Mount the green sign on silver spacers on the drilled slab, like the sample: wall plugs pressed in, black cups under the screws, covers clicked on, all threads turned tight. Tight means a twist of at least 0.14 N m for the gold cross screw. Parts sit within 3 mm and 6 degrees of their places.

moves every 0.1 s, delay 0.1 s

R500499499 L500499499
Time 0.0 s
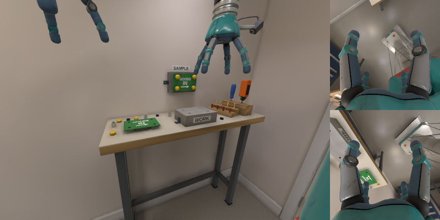C517 R539494335501600499424500435126t500427623i572500623m500572623r428500623e602425302 L455480300500600500575500566126t500573623i573500623m500427623r427500623e421440239 E459517

R500497499 L500496499
R501491499e498488497 L501491499e500494500
R501483500e496477495 L501483499e500487501
R501477499e496472494 L501477499e501481500
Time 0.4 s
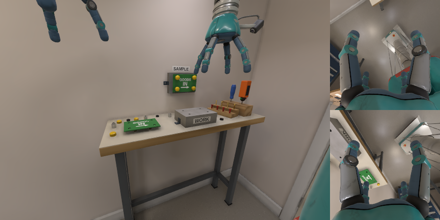C517 R539494335501600499424500435126t500427623i572500623m500572623r428500623e602426302 L456479300500600499575501566126t500573623i573500623m500427623r427500623e421441238 E459517

R501473499e496472493 L501473500e502479500
R500473500e497473495 L501473500e502479500
R500477500e497475497 L500477499e500480500
R500479499e497476497 L500479499e500481500
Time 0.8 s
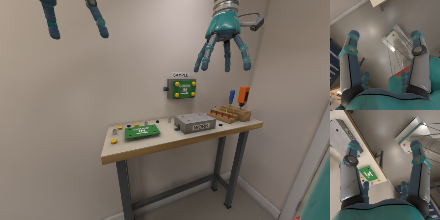C517 R539493335501600499424500435126t500427623i572500623m500572623r428500623e600423299 L456478300500600500575500566126t500573623i573500623m500427623r427500623e421441239 E459517

R500479499e498477497 L500479500e500481500
R501479499e498477497 L501479500e500481500
R501480500e497477497 L501480499e500482500
R501480500e497478497 L500481499e500483500
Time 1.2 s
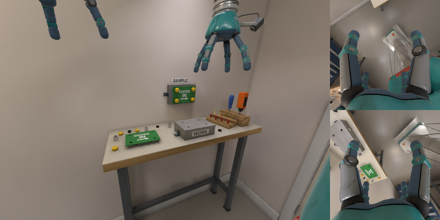C517 R539493335501600499424500435126t500427623i572500623m500572623r428500623e598421298 L455478300500600500575500566126t500573623i573500623m500427623r427500623e422442239 E459517

R500481499e497478497 L500481500e500483500
R500485499e496477498 L501484500e498484501
R501492499e496482499 L501491499e497490501
hold
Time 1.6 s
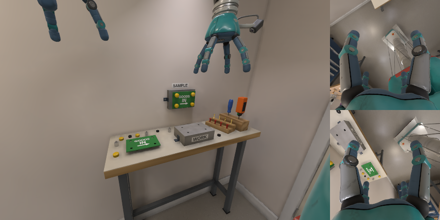C517 R539494335501600499424500435126t500427623i572500623m500572623r428500623e597420297 L455479300500600500575500566126t500573623i573500623m500427623r427500623e422442239 E459516

hold
R500498500
hold
hold
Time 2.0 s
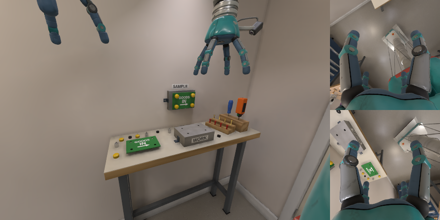C517 R539495335501600499424500435126t500427623i572500623m500572623r428500623e596418297 L455480300500600499575500566126t500573623i573500623m500427623r427500623e421442239 E459517

hold
R502498500500500501500
R505499500e509507502
R507500500499499502500e514512506
R508501501498498503500e518517508
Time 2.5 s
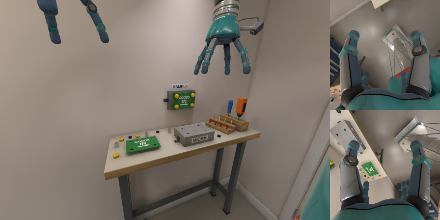C517 R540495336500600499424499435126t500427623i572500623m500572623r428500623e598419297 L455480300500600499575500566126t500573623i573500623m500427623r427500623e421442239 E459517

R508502502498497503500e520522511
R506504501497496503500e521527514
R504507500497494504500e520532517
R502509500497493504500e518536519
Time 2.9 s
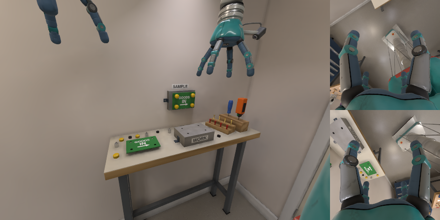C517 R543496336495600495427493432126t500427623i572500623m500572623r428500623e607429302 L455480300500600499575500566126t500573623i573500623m500427623r427500623e421442239 E459517

R498511499497492503500e513540523
R493513498497490502500e506543527
R487514498497488502500e499544530 L500499500
R482513497498486501500e491544532
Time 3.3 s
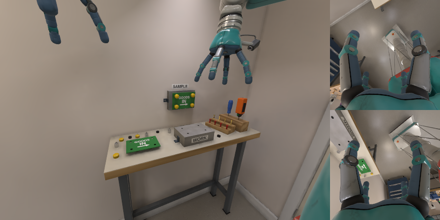C517 R541502336491599490437487423126t500427623i572500623m500572623r428500623e612446312 L455480300500600500575500566126t500573623i573500623m500427623r427500623e421442239 E459517

R477511496500485501500e484540531
R473509494502484500500e477535530
R471507493503484499500e470530529
R470504492503484499500e467525526
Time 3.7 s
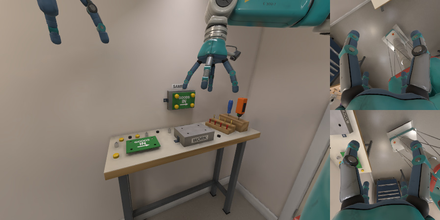C517 R532507334493599487456485411126t500427623i572500623m500572623r428500623e606464325 L455480300500600499575500566126t500573623i573500623m500427623r427500623e421442239 E459517

R471502491504485499500e465519522
R473500491505486498500
R475498491506487498500
R479497492506489499500
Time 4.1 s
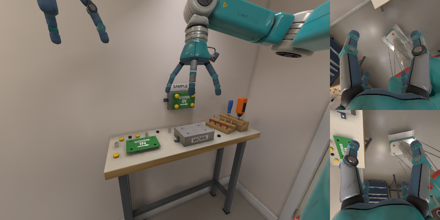C517 R520509332497600491475491404126t500427623i572500623m500572623r428500623e590473336 L455480300500600499575500566126t500573623i573500623m500427623r427500623e421442239 E459517

R483497493504492499500
R488497494503494499500
R493498496502496500500
R498498498
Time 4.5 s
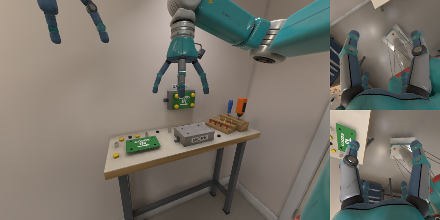C517 R511508329500600499491499400126t500427623i572500623m500572623r428500623e579475340 L455480300500600499575500566126t500573623i573500623m500427623r427500623e421442239 E459517

hold
R501498499
hold
hold
hold
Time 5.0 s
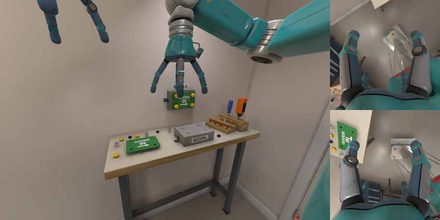C517 R510508328500600499492499400126t500427623i572500623m500572623r428500623e578475340 L455480300500600499575500566126t500573623i573500623m500427623r427500623e421442239 E459517

hold
R501498499
hold
R501498499
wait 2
R501498499501500500500t500506500i494500500m500494500r506500500 L496502492500503500500t500494500i494500500m500506500r506500500
Rt500512500i488500500m500488500r512500500e501492499 L490506485500506500500t500488500i488500500m500512500r512500500
R500498498t500511500i489500500m500489500r511500500 L483510477500510500500t500488500i488500500m500512500r512500500
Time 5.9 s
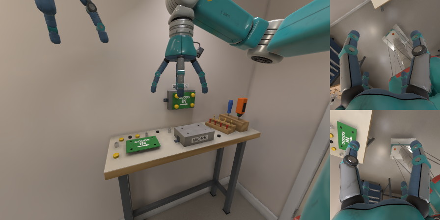C517 R510508328500600500492500400126t500428623i572500623m500572623r428500623e578475340 L455480300500600499576500565126t500573623i573500623m500427623r427500623e420442238 E459517

Rt500509499i490500499m500490499r510500499 L479514470500513500500t500491500i489500500m500511500r511500500
Rt500506500i490500500m500490500r510500500 L476517466500514500500t500494500i489500500m500511500r511500500
Rt500505500i489500500m500489500r511500500 L475517465500515500500t500495500i489500500m500511500r511500500
Rt500505500i488500500m500488500r512500500 L474517464500515500500t500495500i489500500m500511500r511500500
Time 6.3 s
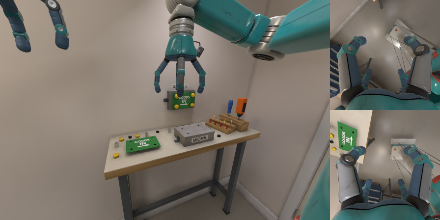C517 R510507328500600500492500400102t500442623i557500623m500557623r443500623e579473340 L446487287500600500587500550101t500558624i556500624m500444624r444500624e405446230 E459517

Rt500506500i489500500m500489500r511500500 L475517464500516500500t500494500i489500500m500511500r511500500
Rt500508500i489500500m500489500r511500500 L475517464500516500500t500493500i489500500m500511500r511500500
Rt500508500i488500500m500488500r512500500 L475517464500515500500t500492500i488500500m500512500r512500500
Rt500509500i488500500m500488500r512500500 L475517464500515500500t500491500i488500500m500512500r512500500
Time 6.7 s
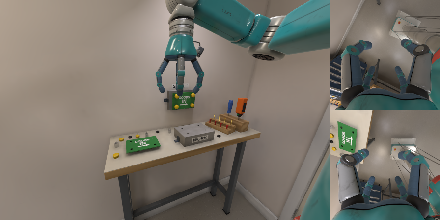C517 R510507328500600500492500400081t500449623i544500623m500544623r456500623e579473340 L434495272500600500596500527081t500551624i544500624m500456624r456500624e390452216 E459517

Rt500508500i488500500m500488500r512500500 L475518464500516500500t500491500i488500500m500512500r512500500
Rt500511500i487500500m500487500r513500500 L475517466500515500500t500489500i487500500m500513500r513500500
Rt500512500i488500500m500488500r512500500 L477515469499513500500t500488500i488500500m500512500r512500500
Rt500512500i494500500m500494500r506500500 L483512475499511501500t500487499i494500499m500506499r506500499
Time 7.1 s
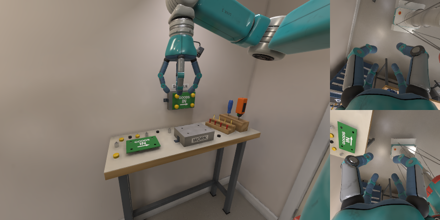C517 R510507328500600500492500400057t500460623i530500624m500530624r470500624e579473340 L423503257500600501600500504056t500540624i530500624m500470624r470500624e380459199 E459517

Rt500513500i495500500m500495500r505500500 L489508482500508501500t500487499i495500499m500505499r505500499
Rt500505498i492500497m500492497r508500497 L494503491t500495498i491500497m500509497r509500497
Rt500517492i473500486m500473486r527500486 Lt500484493i473500486m500527486r527500486
Rt500503499i496500498m500496498r504500498 Lt500497500i499500500m500501500r501500500
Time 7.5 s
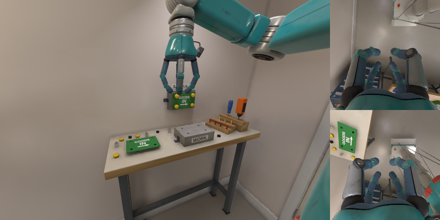C517 R510507328500600500492500400034t500474623i521500623m500521623r479500623e579473340 L417507249500600501600500492033t500525623i521500623m500479623r479500623e377462189 E459517

Rt500513495i486500492m500486492r514500492 Lt500488496i487500493m500513493r513500493
Rt500495504i514500506m500514506r486500506 Lt500504504i514500506m500487506r486500506
Rt500496503m500512505
L501498499
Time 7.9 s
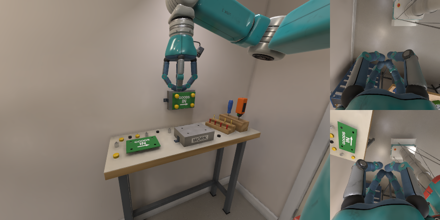C517 R510507328500600500492500400011t500485619i509500617m500509618r491500617e579473340 L417507249500600500600500493012t500516620i509500618m500491618r491500618e377462189 E459517

L501497499e500497499
Le500497499
hold
L501499499m500499500
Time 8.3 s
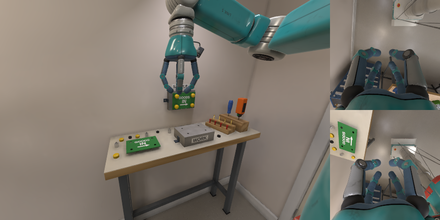C517 R510508328500600500492500400030t500478623i521500623m500521623r479500623e579473340 L417507249500600500600500493029t500522623i521500623m500479623r479500623e377461189 E459517

hold
B500500498
B500500493
B499500485
B499500476
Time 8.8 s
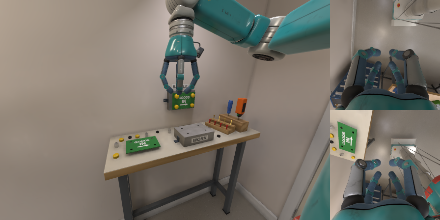C517 R510508328500600500492500400030t500478623i522500623m500521623r478500623e579473340 L417507249500600500600500493030t500522623i522500623m500478623r478500623e377461189 E459517

L502498499500501500500 B499499469
R502499499 B498498463
R501500500500501500500 B498497457
B498496449
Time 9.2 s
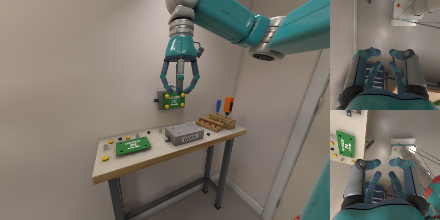C517 R510508328500600500492500400030t500478623i522500623m500521623r478500623e579473340 L417507249500600500600500492030t500522623i522500623m500478623r478500623e377461189 E459517

R500499501 B497494443
L501499500 B497493437
R501498500 L501499500 B497491432
R501499500 B497489428
